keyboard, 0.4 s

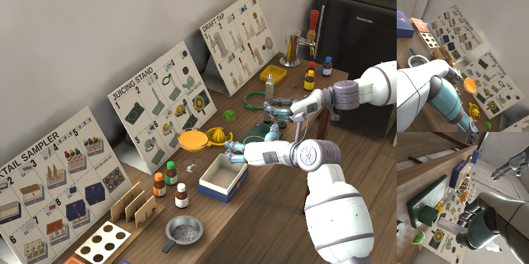R 251 1027 1423, -81 18 56, -57 1 -82, 15, tips 22 40 153, 34 74 154, 9 75 154. L 153 922 1117, -12 35 93, 92 -31 23, 119, tips 21 14 152, 30 -130 154, 6 -130 154. Base. Camera 1163, 0 63 78, 100 0 0

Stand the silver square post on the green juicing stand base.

R> d1 f7 s1 q1 j1 x15
